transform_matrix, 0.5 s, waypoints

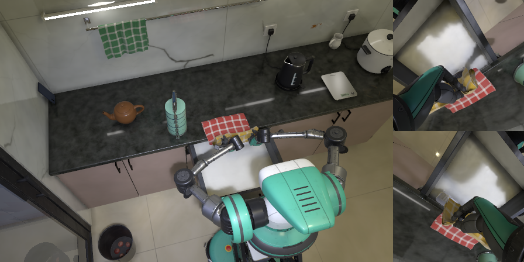R 541 -103 963, 90 -1 -43, -43 0 -90, 0, tips 14 41 125, 26 50 125, 7 53 126, -10 43 56, -22 42 51. L 543 76 964, 91 0 -42, 42 0 91, 0, tips 13 -37 126, 25 -46 124, 7 -50 127, -10 -43 56, -22 -42 51. Base. Camera -283 444 2518, 50 -13 -85, -25 -97 -1
right matrix: -0.008 -0.431 0.903 0.541 -1.000 0.005 -0.007 -0.103 -0.002 -0.903 -0.431 0.963; gripper: 0.000; thumb: 0.014 0.041 0.125; index: 0.026 0.050 0.125; middle: 0.007 0.053 0.126; ring: -0.010 0.043 0.056; little: -0.022 0.042 0.051
left matrix: 0.005 0.416 0.909 0.543 1.000 -0.001 -0.005 0.076 -0.001 0.909 -0.416 0.964; gripper: 0.000; thumb: 0.013 -0.037 0.126; index: 0.025 -0.046 0.124; middle: 0.007 -0.050 0.127; ring: -0.010 -0.043 0.056; little: -0.022 -0.042 0.051
base: 0.000 0.000 0.000

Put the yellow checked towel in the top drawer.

right matrix: -0.005 -0.469 0.883 0.528 -1.000 0.001 -0.005 -0.103 0.002 -0.883 -0.469 0.799; gripper: 0.001; thumb: 0.019 0.073 0.111; index: 0.020 0.037 0.119; middle: 0.005 0.037 0.117; little: -0.021 0.042 0.051
left matrix: 0.005 0.465 0.885 0.530 1.000 -0.002 -0.005 0.080 -0.001 0.885 -0.465 0.800; thumb: 0.019 -0.072 0.110; index: 0.019 -0.036 0.119; middle: 0.004 -0.034 0.117; ring: -0.011 -0.043 0.056
